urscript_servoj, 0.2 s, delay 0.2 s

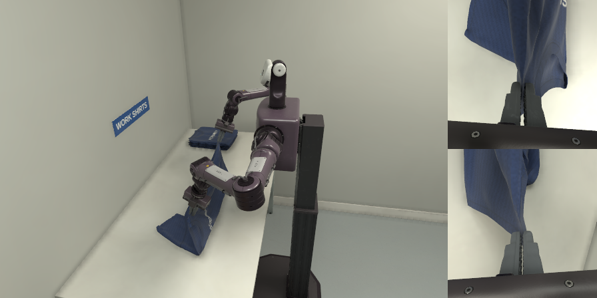R joints 74 93 -74 131 -70 -8 25, 410 -328 1071, 36 9 -93, 91 19 37, 2. L joints 43 88 -55 133 -65 -17 27, 389 294 1013, 32 -9 -94, -92 20 -33, 4. Torso joints 831. Base. Camera -23 1327 1909, 21 -86 -47, -97 -22 -4
servoj([1.2946, 1.6173, -1.2842, 2.2928, -1.2183, -0.1386, 0.4416]) # right
rq_move(250) # right
servoj([0.7581, 1.5342, -0.9535, 2.3217, -1.1278, -0.3020, 0.4768]) # left
rq_move(246) # left
set_torso([0.831])
set_base([0.000, 0.000, 0.0000])

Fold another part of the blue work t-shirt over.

servoj([1.3603, 1.5945, -1.1849, 2.2276, -1.2284, -0.0570, 0.3481]) # right
rq_move(255) # right
servoj([0.8232, 1.5404, -0.8749, 2.2705, -1.0966, -0.2112, 0.3400]) # left
rq_move(255) # left
